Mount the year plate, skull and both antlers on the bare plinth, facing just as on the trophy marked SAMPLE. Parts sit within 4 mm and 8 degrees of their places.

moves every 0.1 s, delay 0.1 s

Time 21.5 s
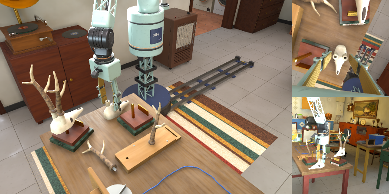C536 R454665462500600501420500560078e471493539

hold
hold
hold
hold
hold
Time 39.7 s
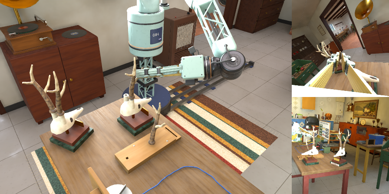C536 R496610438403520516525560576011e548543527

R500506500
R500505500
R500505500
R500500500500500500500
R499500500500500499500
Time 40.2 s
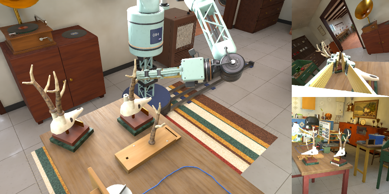C536 R496611438403518516524561576011e548545527

hold
hold
hold
hold
R500500500500500500512
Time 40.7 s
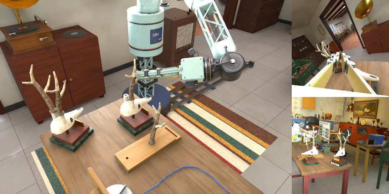C536 R496611438403519516524560576011e548544527

hold
R500500501500500499500
hold
hold
hold
hold
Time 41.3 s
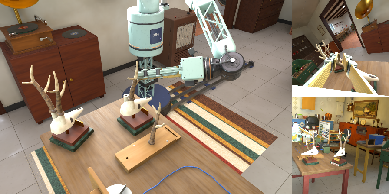C536 R496611438403520516525560576023e548543527

R509498498500500500511
R518497496
R526495495500500499500
R527495496500500498500
R525497496499500494500
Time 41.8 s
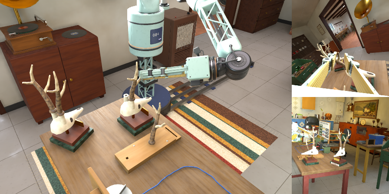C536 R504610437404522516526560576034e552548527

R521499496498500490500
R518499496497500487500
R520500494496500484500
R522502492496501482500
R521502490496501481500
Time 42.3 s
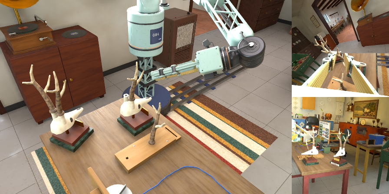C536 R515609434410541515538556573034e554541529

R520503487496500480500
R518505486495500480500
R516507484495501480500
R513509482496501480500
R511510480496500480500
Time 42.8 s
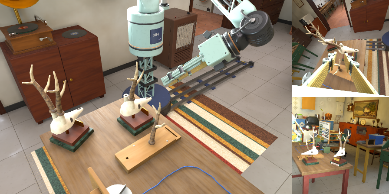C536 R525612427428569512556546569034e549537528

R508511480495500480500
R505512479495500480500
R501513479495501480500
R499515479495501480500
R496516480495500479500
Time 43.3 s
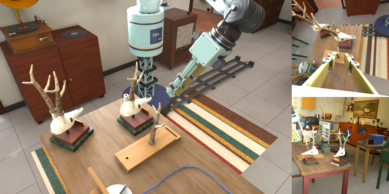C536 R528618418454588508569530566034e538536525

R494515481495500479500
R492516483495500479500
R491516485495501480500
R489515487495501482500
R487515488495500485500
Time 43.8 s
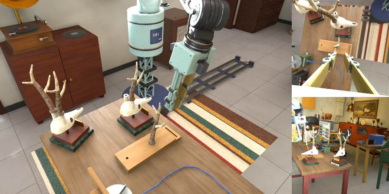C536 R525626410484599502577511563034e522530524

R484518490496500488500
R482519492497500492500
R480520493498500495500
R484516496
R489510498
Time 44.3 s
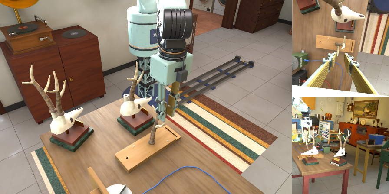C536 R517636405498600499577502563034e511531522

R495504499
hold
hold
hold
hold
